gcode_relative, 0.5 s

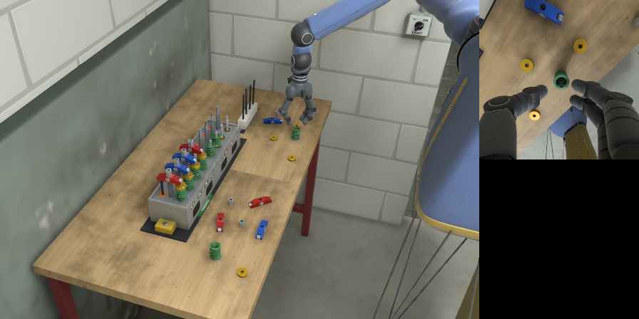R 650 -529 94, 0 1 -100, -77 -64 0, 40, tips 0 -32 177, 15 31 178, -15 30 178. Base. Camera 250 1156 1162, 29 -75 -60, -93 -36 0

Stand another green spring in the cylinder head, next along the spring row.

G91 G1 X1.2 Y-4.7 Z-30.1 A0.0 B0.0 C0.0 S39.9
